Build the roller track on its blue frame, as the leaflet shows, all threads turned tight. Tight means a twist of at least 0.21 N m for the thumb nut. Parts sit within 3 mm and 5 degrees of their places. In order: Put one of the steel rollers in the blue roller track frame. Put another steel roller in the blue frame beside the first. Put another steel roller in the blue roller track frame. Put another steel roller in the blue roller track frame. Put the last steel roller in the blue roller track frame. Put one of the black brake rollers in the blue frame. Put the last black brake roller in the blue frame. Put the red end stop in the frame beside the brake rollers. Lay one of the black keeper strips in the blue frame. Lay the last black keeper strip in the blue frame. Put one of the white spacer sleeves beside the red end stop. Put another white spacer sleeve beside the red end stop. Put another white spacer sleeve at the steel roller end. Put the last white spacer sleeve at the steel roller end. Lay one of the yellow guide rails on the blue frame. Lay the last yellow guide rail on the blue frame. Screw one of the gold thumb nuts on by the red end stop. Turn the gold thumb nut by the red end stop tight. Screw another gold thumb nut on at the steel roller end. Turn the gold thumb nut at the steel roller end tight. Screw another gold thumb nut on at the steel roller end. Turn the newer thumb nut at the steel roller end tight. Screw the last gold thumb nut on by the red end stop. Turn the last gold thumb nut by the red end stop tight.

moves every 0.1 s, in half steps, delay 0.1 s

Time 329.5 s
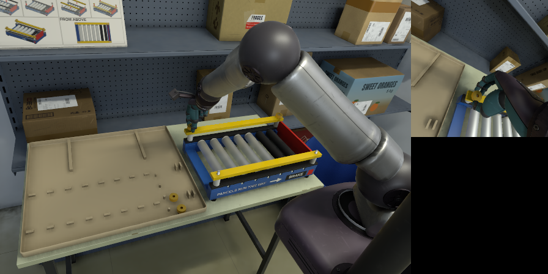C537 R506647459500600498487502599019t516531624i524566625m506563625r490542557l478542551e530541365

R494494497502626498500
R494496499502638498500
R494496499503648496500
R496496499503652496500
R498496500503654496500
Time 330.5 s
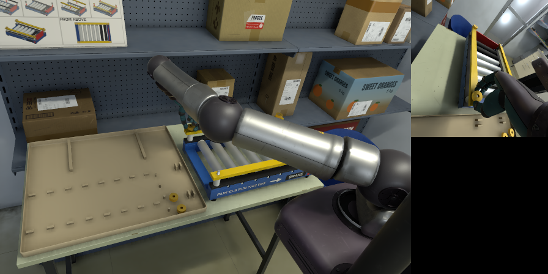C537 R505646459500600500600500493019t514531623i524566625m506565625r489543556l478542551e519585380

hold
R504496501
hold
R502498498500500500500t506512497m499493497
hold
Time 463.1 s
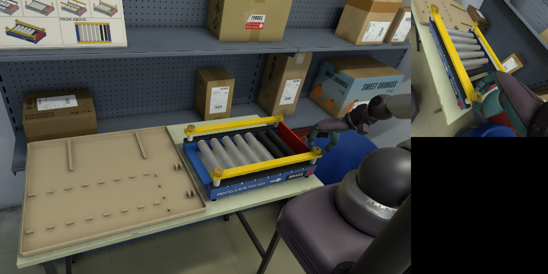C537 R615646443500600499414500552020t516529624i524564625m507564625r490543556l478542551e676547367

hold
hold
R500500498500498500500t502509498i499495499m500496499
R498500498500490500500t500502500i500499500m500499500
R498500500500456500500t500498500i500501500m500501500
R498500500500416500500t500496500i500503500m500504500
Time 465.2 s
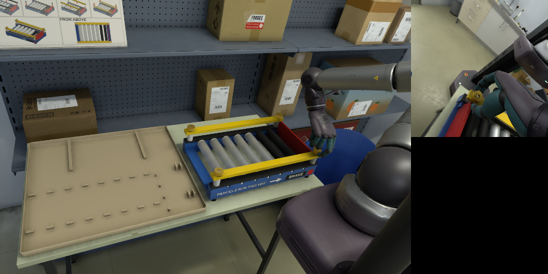C537 R615646444500600501551501414034t515522624i523572626m507572626r490541566l479540559e655557412

R497496495500352500500e493460481
R499498496500352500500
R499498496500352498500
R499498496500354498500e532460438
R499498494500354498500
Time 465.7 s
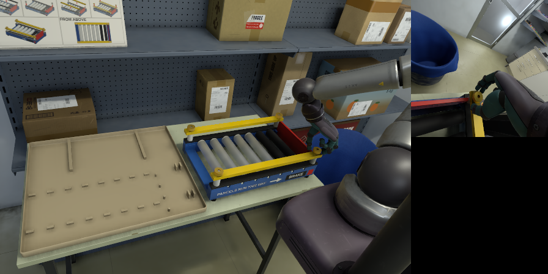C537 R615646444499600500600501493034t515522624i523572626m507572626r490540566l479539560e653548408

R499498494500354498500e558464399
R499498496500356498500t500505500i500493500m500494500
R499498494500374500500e558474383
R501496494502396500500i500493500m500494500
R501496496502430500500t499504500i500493499m500494499
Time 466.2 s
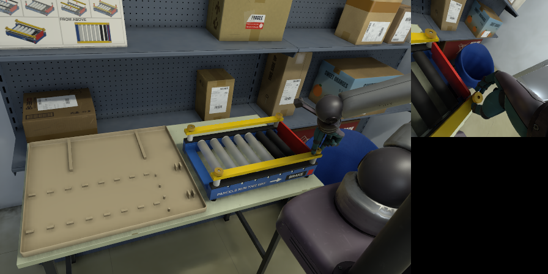C537 R614646443500600499564501577026t516526624i523567626m507567626r490540566l479539560e662541390

R500498498502466500500t499504500i500498499m500499499
R498500500502526500500t499500500i500497499m500498499e494508525
R498500500500580502500t501505498i499494498m500496498r500500499l500500499
R498500502500620500500t502510497i499491498m499493498r500500497l501500497e450530618
R498498500500640500500t503514496i499491498m499491497
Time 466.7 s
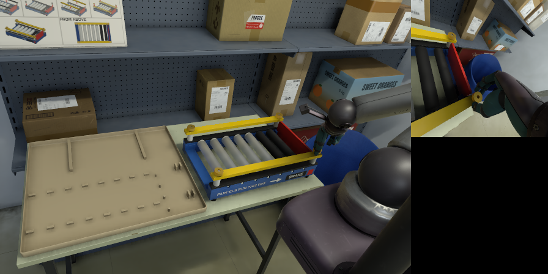C537 R615646443500600500552500586022t514528624i524564626m507566625r490540566l478539559e664540385

R498498498500646498500i499493498r500500497l501501497e440542616
R498498498498650498500t502514496r500500497l501501497
R496498497498650498500
R496498497498650500500r500500497l500500498e470548564
R496498497498650500500r500500497l500500498
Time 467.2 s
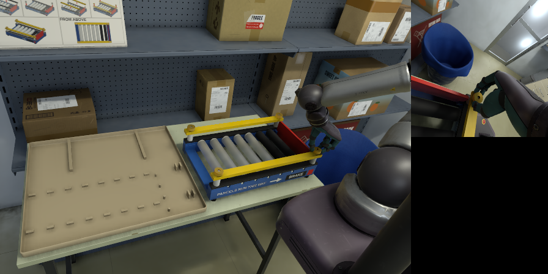C537 R615646444499600500600501509019t515529624i524562625m506564625r490540561l479540555e654547406

R498498498498650500500
R498498500498650500500t502512497i499492498m500491497r500501497l500501498e508540517
R498498500498650500500
R498498500500652500500
R498498500500652502500e542524474
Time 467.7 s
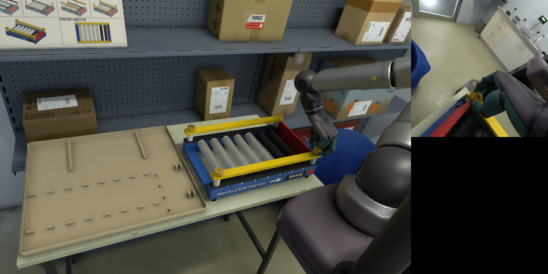C537 R615646444500600500563500422019t516530624i524563626m506565626r491541557l479541552e653555412

R498498500500652502500r499501499l500501499
R498498500500652502500
R498498500500652502500
R500500500500652502500e574508412
R500500500500650502500e587524394
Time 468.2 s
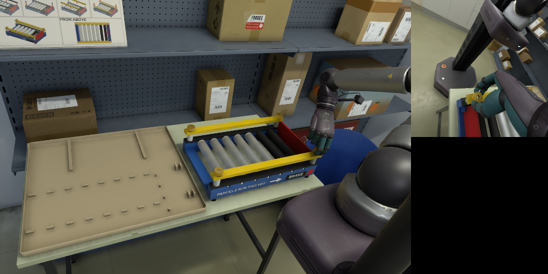C537 R615646443501600500470500405019t517530624i525562626m507564626r490542556l478542551e662557404

R500498500502650502500e589530378
R500498500502650500500e583528365
R500498500502652500500
R500498500502652502500
R500498500502650502500
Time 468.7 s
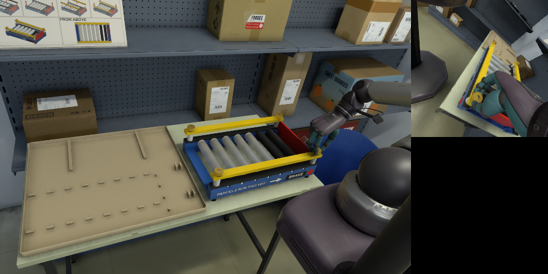C537 R615646443501600500404501473019t517529624i525562626m507564625r490542556l478542551e677560383

R500498500502650502500e471394413
R502498500502642500500e444376443
R502498498502606500500t499511497i498494498m500493498r500501500
Rt499513496i498493497m500493497
R502498498504528503500i498493498
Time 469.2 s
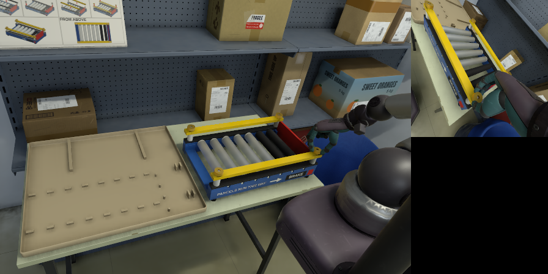C537 R615646443501600499421501562019t516529624i524562626m507564626r490542556l478542551e673542367

Rm499492497
hold
hold
hold
R502498502500498498500t501509497i499494498m500493497
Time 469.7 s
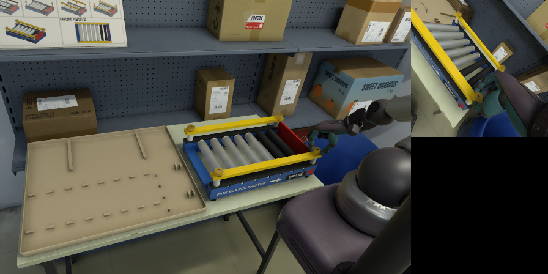C537 R615646443499600500430499571019t515530624i524562626m506565626r490543556l478542551e670539366

R502498502500488498500t500503499i500498499m500498499
R502500502498452498500t500499500i500501500m500501500
R504498503500410498500t500497500i500504500m500504500
R504500503500374500500t499496500i500505500m500506500
R504498503500356500500t499493500i500509500m500506500r500499502l500498504
R502500502500348500500t499496501i500506500r500498506l500499503
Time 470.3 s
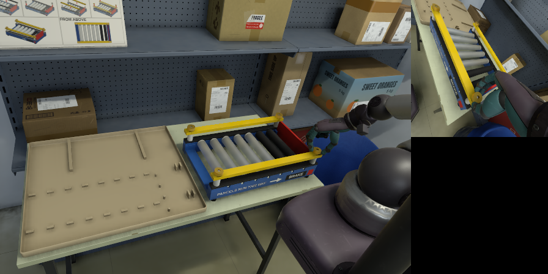C537 R615646443501600500410501543026t516526624i524566626m506568626r490543556l478542551e678552367

R500498502500344500500i499503500m500501500r500499504l501498506
R498500500498344502500r500499503l501499504
R498498500498342502500t500501500i500499500r500500502l500500503
R498498500498342500500l500500502
R496498501498342500500r500500502l500500502
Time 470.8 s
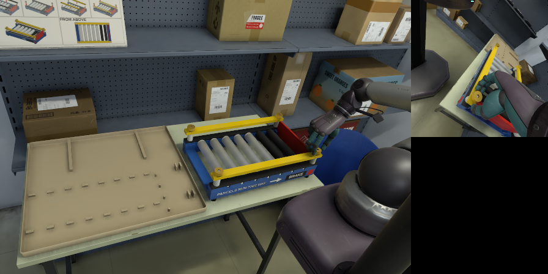C537 R615646444500600501410501456035t515522625i523572626m506572626r490541561l479539557e678569388

R496498501498344500500r500500502
R496498499498344498500r500500502e417470595
R496496499498344498500r500500502l501500501e405426577
R496496497498344498500e402404560
R496496497498344498500e413406539
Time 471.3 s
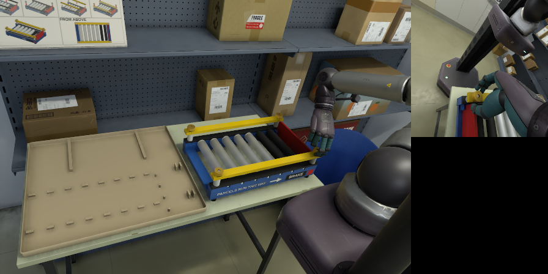C537 R615647444499600501491501400034t515523625i524571626m506572626r490541564l478539559e664567407

R497496495498344498500e422410521
R499496496498344498500r500499501
R499496496498344498500
R499498496498346498500
R499498496500346498500e511452455
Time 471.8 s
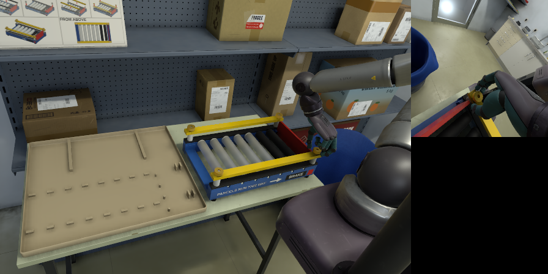C537 R615646444499600500581501441034t515523625i524571626m506572626r490540566l479539560e650550411

R497498495500346498500
R497498495500346498500e544458420
R499496496500346498500
R499496494500350500500t500506500i500494500m500494500e563464380
R499496494500368500500
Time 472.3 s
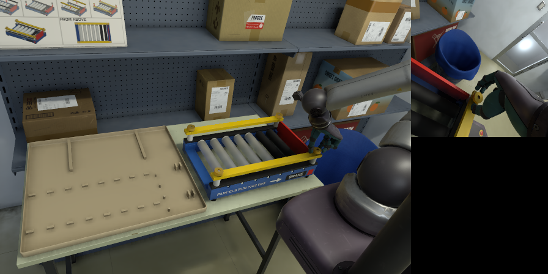C537 R615647444500600500588500547034t515523625i524571626m506572626r490540566l479539560e655541400

R499498492502394500500t500506500i500494500m500494500
R501498496502430500500t500506500i500494500m500494500
R500498498502466500500t500500499i500496500m500499500
R500500500502524500500t500505498i499496498m500497498r500500499e494510523
R498500500500580500500t501511497i498494498m500495497r500500497l500500497
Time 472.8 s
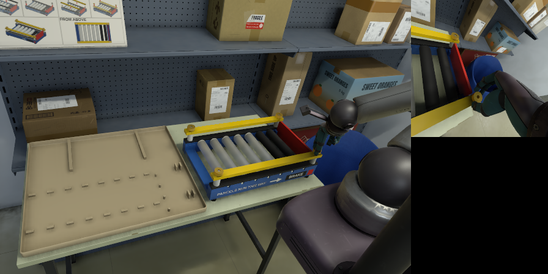C537 R615646443500600500540500592022t515528625i525565626m506565627r490540566l479539560e663536382

R498500500500620500500t501515496i498492497m500492497e455532612
R498498500500640500500r500500497
R498498500500648500500t503514496r500500497l501500498e445544611
R496498499500650498500r500500497l501501498
R496498499498652498500t504515496r500500497l501501498e459550583
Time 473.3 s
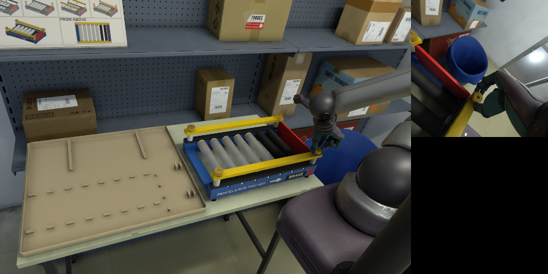C537 R615646444499600500588501547020t513529624i524564625m507564625r490540562l479539557e656541399

R496498499498652498500r500500497l500500498
R498498500498652500500
R498498500498650500500t504514496r500501497l500500498e497544534
R498498500498650500500
R498500500498650500500
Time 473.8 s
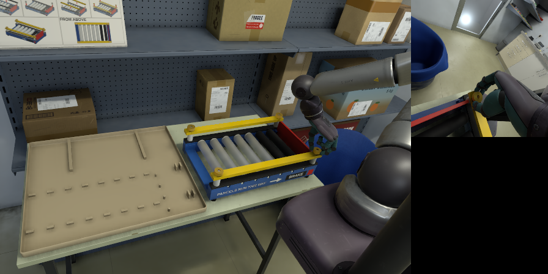C537 R615646444500600501588501452020t514530624i524564625m507565626r490540559l479540553e650549411

R500498500498652500500i499491498r500501499l500501499
R500498500500652500500e544526476
R500498500500652500500
R502498500500650502500r499501499l500501499
R502498500500650502500
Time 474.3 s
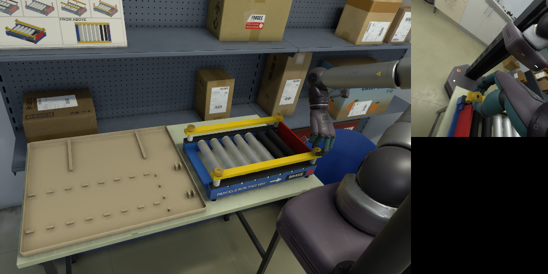C537 R615646444500600500518500402020t515530624i524565626m507565626r490541557l478541552e656555409

R502500500500650502500e580516413
R502500498500650500500e595538391
R500500498500650502500e600548374
R500498498500650502500e583524367
R500498498502648502500e565506362
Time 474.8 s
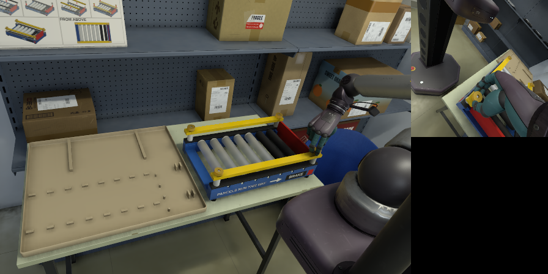C537 R615647444501600500421501438020t515530624i524565626m507565626r490542556l478542551e671559393

R500498498502648500500
R499498496502648500500
R499498496502650500500e475400409
R499498496502642502500
R498498498504606503500
